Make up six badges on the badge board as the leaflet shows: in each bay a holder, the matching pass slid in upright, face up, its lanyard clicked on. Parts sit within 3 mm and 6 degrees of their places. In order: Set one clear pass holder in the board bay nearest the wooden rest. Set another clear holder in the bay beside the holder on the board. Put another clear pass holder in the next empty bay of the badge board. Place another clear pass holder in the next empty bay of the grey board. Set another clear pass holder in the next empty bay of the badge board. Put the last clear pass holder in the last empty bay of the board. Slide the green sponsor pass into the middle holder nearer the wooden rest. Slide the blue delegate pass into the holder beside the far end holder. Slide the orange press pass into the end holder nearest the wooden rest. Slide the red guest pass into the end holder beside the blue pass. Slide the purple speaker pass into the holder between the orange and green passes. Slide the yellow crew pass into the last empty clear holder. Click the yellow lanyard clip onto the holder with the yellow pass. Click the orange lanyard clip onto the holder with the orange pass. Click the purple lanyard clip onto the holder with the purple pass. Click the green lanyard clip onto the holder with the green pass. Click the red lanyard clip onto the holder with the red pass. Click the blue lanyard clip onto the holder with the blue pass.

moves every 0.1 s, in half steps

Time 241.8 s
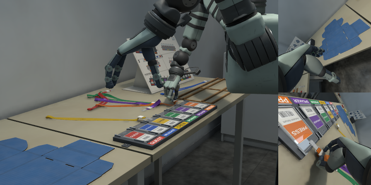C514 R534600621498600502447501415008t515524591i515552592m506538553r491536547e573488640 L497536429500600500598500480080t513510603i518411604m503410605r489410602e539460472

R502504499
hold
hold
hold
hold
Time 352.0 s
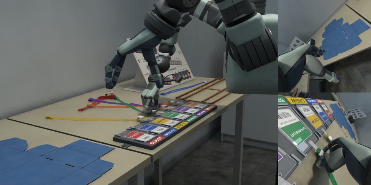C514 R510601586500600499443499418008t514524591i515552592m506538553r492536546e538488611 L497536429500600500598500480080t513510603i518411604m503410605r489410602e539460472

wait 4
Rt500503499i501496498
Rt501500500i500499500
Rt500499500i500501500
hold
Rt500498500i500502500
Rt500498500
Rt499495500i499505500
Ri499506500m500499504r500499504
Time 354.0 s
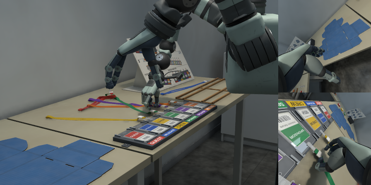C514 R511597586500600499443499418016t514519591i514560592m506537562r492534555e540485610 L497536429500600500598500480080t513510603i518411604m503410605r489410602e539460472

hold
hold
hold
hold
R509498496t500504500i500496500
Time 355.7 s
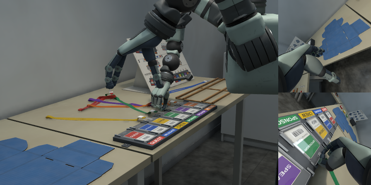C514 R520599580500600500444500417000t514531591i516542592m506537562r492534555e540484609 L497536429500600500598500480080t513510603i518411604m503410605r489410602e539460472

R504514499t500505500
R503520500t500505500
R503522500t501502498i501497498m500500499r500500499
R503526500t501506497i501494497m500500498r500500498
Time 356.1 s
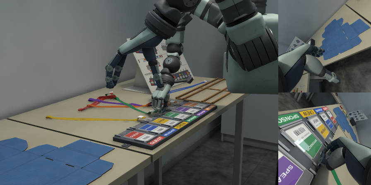C514 R520601580499600500443499418000t514533590i516542590m506537561r492534555e539487610 L497536429499600500598501480080t513510603i518411604m503410605r489410602e539459472

R503530500t503514491i503486491m500500497
R504528502t504522486i504481486r500500497
Rt505523486i505481486m500500497
Rr500500498
Rm500500497r500500498
R505524504t504522486i504482486r500500498
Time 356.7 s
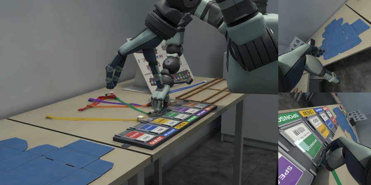C514 R520601580499600499443499418000t514533588i517541589m506537557r492534551e538488610 L497536429499600500598501480080t513510603i518411604m503410605r489410602e539460472

R505508504t503515492i503489492m499500500r500500499
R505492504t501500501i500505500m500499503r500500503
R502480506t500488502i498516502m500498504r500500505
R498470507t500487502i498517502m500498504
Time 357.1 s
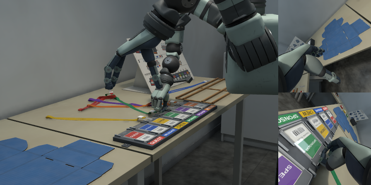C514 R520600580500600500444500417000t515532589i516546590m506536559r492533553e540486609 L497537429500600500598500480080t513510603i518411604m503410605r489410602e539460472

R482472516t500488502i498513502m500501504r500500503
R465480526t500494500
R454488532
R455494531
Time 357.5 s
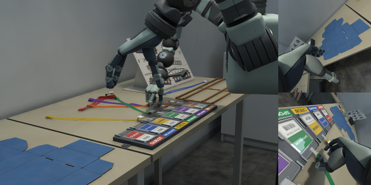C514 R513595585500600500444500417015t514520590i514559592m505537563r492533555e542482609 L497536429499600500598500480080t513510603i518411604m503410605r489410602e539460472

R474498519
hold
hold
hold
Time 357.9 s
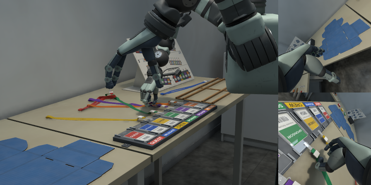C514 R510595587500600500444500417015t514520590i514559592m506537563r492533556e542483610 L497536429500600500598500480080t513510603i518411604m503410605r489410602e539460472

hold
Rt500498503i500503504m500500503
Rt500490511i500513512m499503519
Rt500479514i502523513m498522536
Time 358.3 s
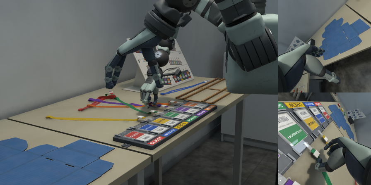C514 R510595587500600500444500417025t514515597i514567600m505537574r492533556e542483610 L497536429500600500598500480080t513510603i518411604m503410605r489410602e539460472

Rt501473510i503525508m499544538
Rt499479503i504514502m499548524
Rt498488499i504507500m502532507
Ri503503500m502516500
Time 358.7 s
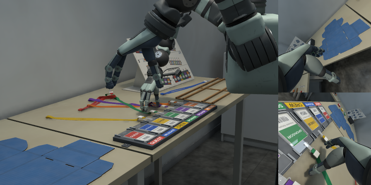C514 R510595587500600500444500417080t513490603i519588605m504585606r492533556e542483610 L497536429500600500598500480080t513510603i518411604m503410605r489410602e539460472

hold
Rt499496498i499501499m499507499
Rt499488495i498501500m498516496
Rt499487494m498518494
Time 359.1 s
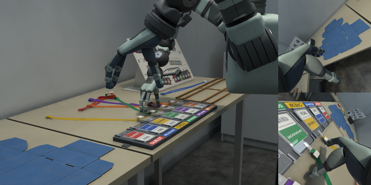C514 R510595587500600500444500417080t512483601i518589604m504598604r492533556e542483610 L497536429500600500598500480080t513510603i518411604m503410605r489410602e539460472

Ri499500500m499517493
Rm500512494
Rm500509496
Rm500506498
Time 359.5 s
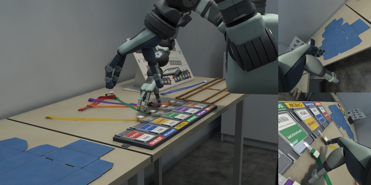C514 R510595587500600500444500417080t512476597i517589604m503614597r492533556e542483610 L497536429500600500598500480080t513510603i518411604m503410605r489410602e539460472

Rm500505498
Rm500505498
hold
Rm500502499
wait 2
R523498501503500500500
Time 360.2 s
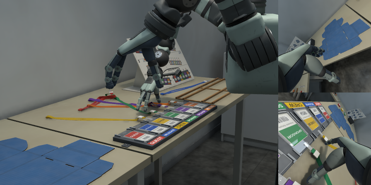C514 R510595587500600500444500417080t512476597i517589604m503620594r492533556e542483610 L497536429500600500598500480080t513510603i518411604m503410605r489410602e539460472

R544498499504500499500
R564496500505500496500
R572500499505500496500
R559512499503500498500
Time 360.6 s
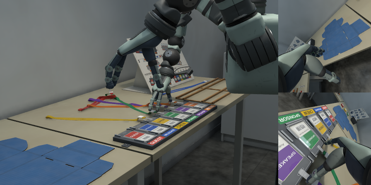C514 R523595587502600504444504418080t512476597i517589604m503620594r492533556e544480610 L497536429499600500598500480080t513510603i518411604m503410605r489410602e539460472

R536522498
R516518501502498499500
hold
Ri500496502
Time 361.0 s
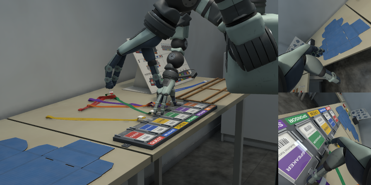C514 R526598587502600504444505417080t512476597i517590604m503620594r492533556e543482612 L497536429500600500598500480080t513510603i518411604m503410605r489410602e539460472

Ri501492503
Ri502497501
R510502503i502497501
R516504505i502500500e496504501
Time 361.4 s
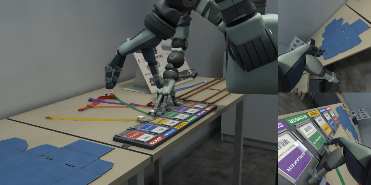C514 R526598587502600504444505417080t512476597i518587605m503620594r492533556e544482612 L497536429500600500598500480080t513510603i518411604m503410605r489410602e539460472

R522504506i502503499
R520504507
R514502505i502503499
R507500502
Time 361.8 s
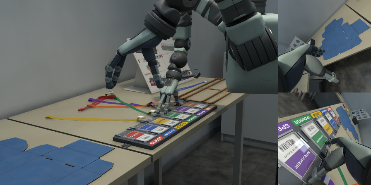C514 R529598588502600504444505417080t512476597i518592603m503620594r492533556e544483613 L497536429500600500598500480080t513510603i518411604m503410605r489410602e539459472

R500488507
R496478511i501500500
R496482508i501501500
R500492503
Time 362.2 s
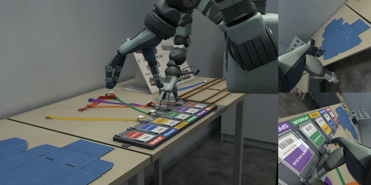C514 R528595590502600505444505417080t512476597i520592603m503620594r492533556e546480612 L497536429499600500598500480080t513510603i518411604m503410605r489410602e539459472

hold
hold
R502486499
R500470503500502500500
R488458521500508500500
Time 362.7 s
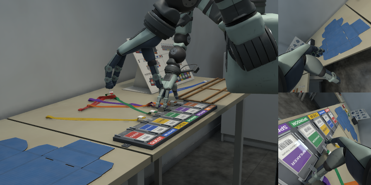C514 R528592590503600505444505417080t512476597i520593603m503620594r492533556e548477611 L497536429500600500598500480080t513510603i518411604m503410605r489410602e539459472

R474456539500516500500
R463466555500524500500
R460478560499532498500
R458486561499536498500
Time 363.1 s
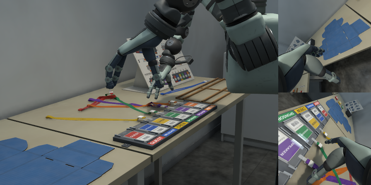C514 R521585600504600504431506428080t512476597i520593603m503620594r492533556e554472611 L497536429499600500598500480080t513510603i518411604m503410605r489410602e539459472

R460490557500536500500
R463494555502538499500
R465498553502538499500
R464500552501536502500
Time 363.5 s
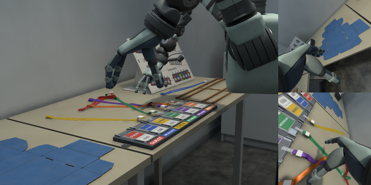C514 R513584612506600503414506449080t512476597i520593603m503620594r492533556e555472613 L497536429500600500598500480080t513510603i518411604m503410605r489410602e539459472

R465500553501536502500
R465500553502536499500
R465498553502536499500
R464498552500536500500
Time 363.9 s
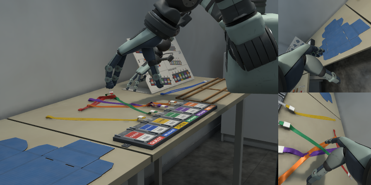C514 R505584623507600501404507473080t512476597i520593603m503620594r492533556e553474614 L497536429500600500598500480080t513510603i518411604m503410605r489410602e539459472

R465498551500536500500
R466500552502536499500
R466500552502536499500
R464500552502538499500
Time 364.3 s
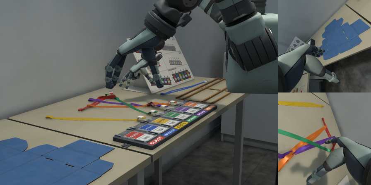C514 R497584634508600499400508500080t512476597i520593603m503620594r492533556e551477615 L497536429499600500598500480080t513510603i518411604m503410605r489410602e539459472

R465498551501538502500
R465498551501536502500
R466498552502536499500
R465500553502536499500
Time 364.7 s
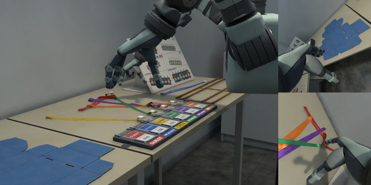C514 R489584645508600497404508527080t512476597i520593603m503620594r492533556e547481615 L497536429499600500598500480080t513510603i518411604m503410605r489410602e539459472

R464502552500536500500
R465506553500536500500
R464510556502536499500
R463522557502536499500
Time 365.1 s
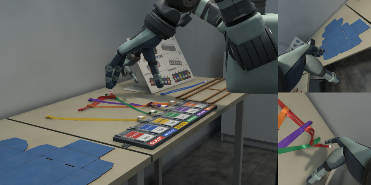C514 R481585656508600495415509551080t512476597i520593603m503620594r492533556e542488616 L497536429499600500598500480080t513510603i518411604m503410605r489410602e539459472

R463532555503534500500
R474542542501522502500
R485544526501510502500
R496528511500504500500
